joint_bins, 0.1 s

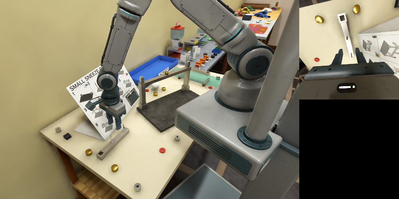R joints -50 46 1 110 -7 22 -45, 373 368 108, 4 0 -100, 98 19 4, 40. Torso joints 607. Base. Camera -186 611 630, 65 -51 -56, -63 -78 -2

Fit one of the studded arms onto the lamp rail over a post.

129 131 131 123 126 131 124 92 128 128 128 128
